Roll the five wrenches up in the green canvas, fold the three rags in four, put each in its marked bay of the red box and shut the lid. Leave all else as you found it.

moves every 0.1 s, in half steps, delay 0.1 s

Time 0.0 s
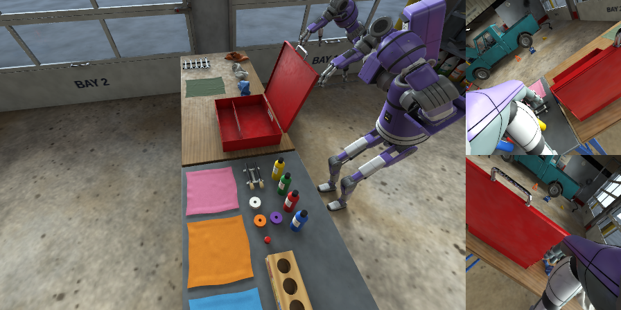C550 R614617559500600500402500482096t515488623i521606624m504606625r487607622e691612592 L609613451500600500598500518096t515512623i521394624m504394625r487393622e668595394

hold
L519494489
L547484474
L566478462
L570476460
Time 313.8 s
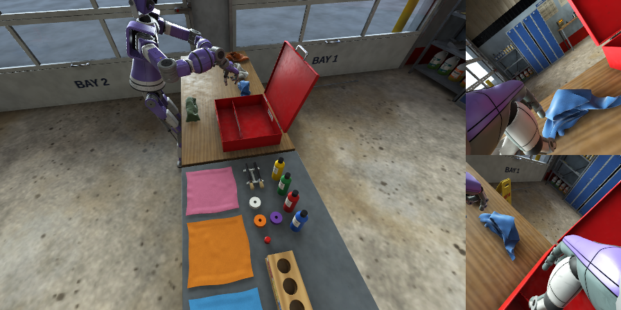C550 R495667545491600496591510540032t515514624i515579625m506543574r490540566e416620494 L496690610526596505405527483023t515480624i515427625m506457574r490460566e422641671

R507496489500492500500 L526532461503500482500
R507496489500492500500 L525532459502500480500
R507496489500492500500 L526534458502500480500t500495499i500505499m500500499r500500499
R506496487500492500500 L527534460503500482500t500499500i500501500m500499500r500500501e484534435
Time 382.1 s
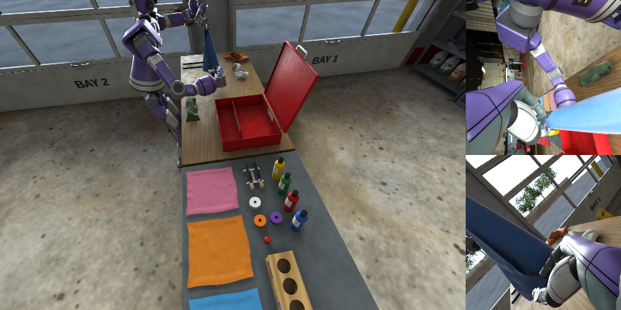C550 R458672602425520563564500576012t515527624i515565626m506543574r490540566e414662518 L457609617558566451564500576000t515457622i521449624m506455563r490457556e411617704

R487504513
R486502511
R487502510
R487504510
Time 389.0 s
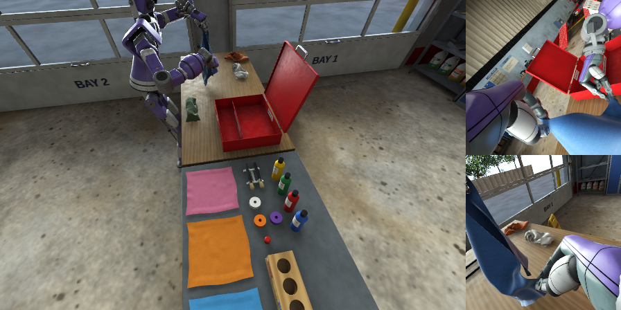C550 R456657584455571554584513553000t515540625i517550625m506545563r490543556e406634492 L453617623535593505422527557000t513457622i521449624m506455563r490457556e409605706

R502488487490506495500 L498506501494472513500
R500488488490504495500 L499504503494472513500e513484483
R498488489490504495500 L499506503494470513500
R500486488490506495500 L498508501493470511500
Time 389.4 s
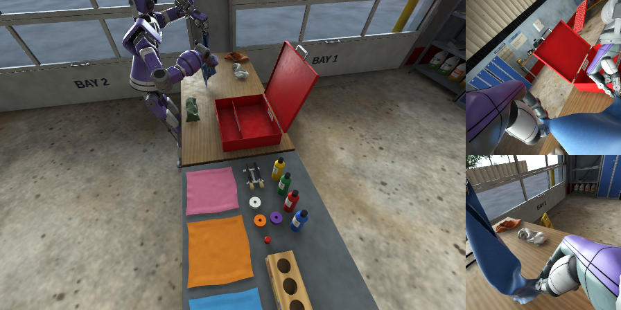C550 R456655581460577549586513549000t515540625i517550625m506545563r490543556e405631490 L452618624524597506409521536000t513457622i521449624m506455563r490457556e413602702

R502486487490506495500 L500506500493470511500e513486483
R500486488490504495500 L501506502494472513500e507472484
R501488490489504493500 L499506503494472513500e503466489
R499486491489504493500 L499506503493470511500e500464488
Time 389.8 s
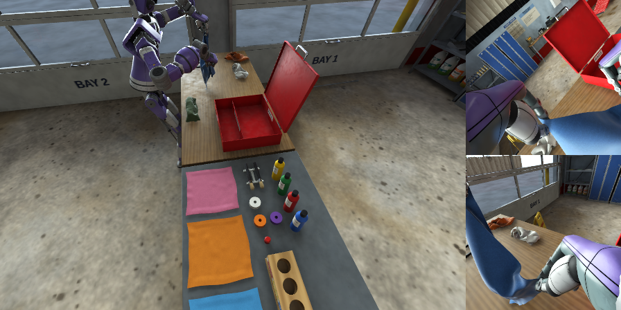C550 R457652578466583544589513545000t515540625i517550625m506545563r490543556e405628489 L452620624514599505402513514000t513457622i521449624m506455563r490457556e415599698

R499486491490506495500 L498506501493472511500e499464487
R500486488490506495500 L498506501494470513500e498464489
R500490488490504495500 L499508503494470513500e498468489
R502484487489506493500 L499508503495476510500e496472493
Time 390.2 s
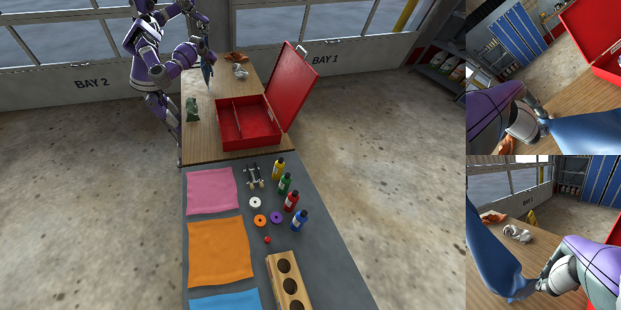C550 R457649575472588539591512540000t515540625i517550625m506545563r490543556e405625488 L451622624504600502401504491000t513457622i521449624m506455563r490457556e415591695

R500474484482508490500 L494514501e495482499
R500466481476510487500 L493518500e497494502
R499466479473512486500 L493520500500500500500e499502503
R499466479473512486500 L493522500
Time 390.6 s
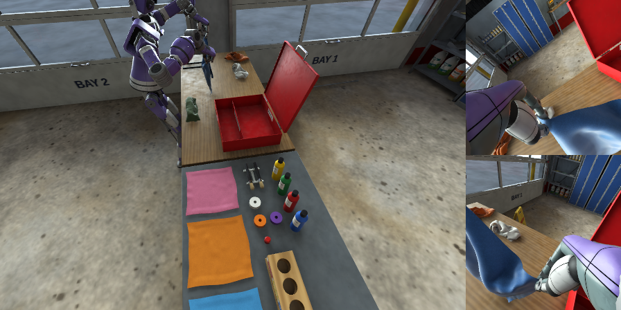C550 R457643571482595527594509532000t515540625i517550625m506545563r490543556e407623489 L450625625500600500402500483000t513457622i521449624m506455563r490457556e415587695

R500464481473512486500 L493524497
R500464484472512484500 L493524497
R501464486472512484500 L492524495
R502470487478510487500 L495520496
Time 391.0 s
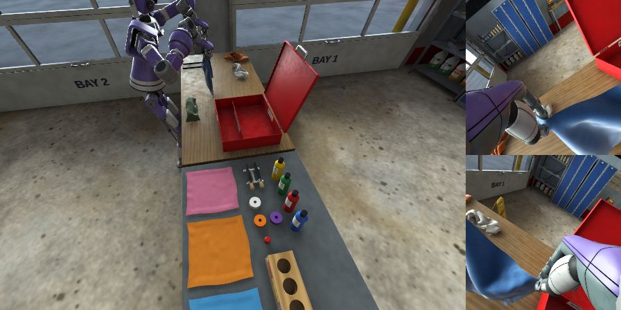C550 R458636566496600508598502521000t515540625i517550625m506545563r490543556e413621492 L448630624500600500402500482000t513457622i521449624m506455563r490457556e415589695

R500484493488506496500
L499502498
hold
hold
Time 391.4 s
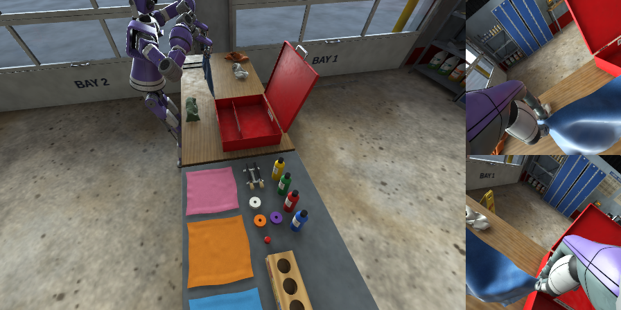C550 R458633565500600500598500517000t515540625i517550625m506545563r490543556e418620496 L448632623500600500402500483000t513457622i521449624m506455563r490457556e416590694

L500500500
hold
hold
hold
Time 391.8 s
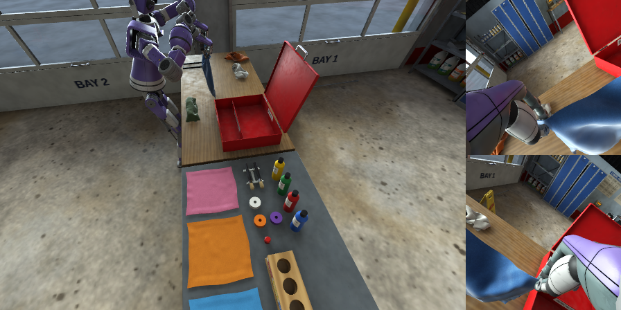C550 R458633565499600500598501518000t515540625i517550625m506545563r490543556e418620496 L447632623500600500402500483000t513457622i521449624m506455563r490457556e416590694

hold
hold
hold
hold
